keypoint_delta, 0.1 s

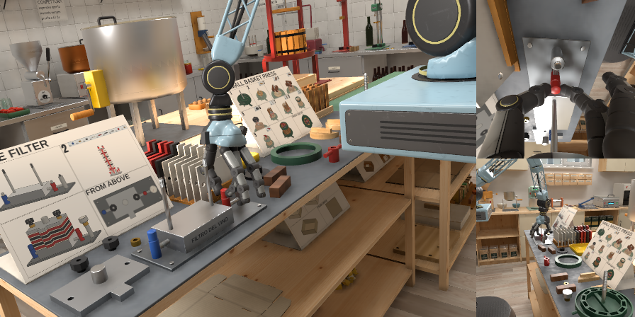R -90 396 1015, -9 99 -15, 77 -3 -63, 13, tips 0 -19 174, 30 95 176, 0 17 177, -30 94 176. Base. Camera 472, -4 30 95, 99 13 0

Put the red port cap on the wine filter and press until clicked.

R501509500510500492490500508t500519492i500500500m500469484r500500500
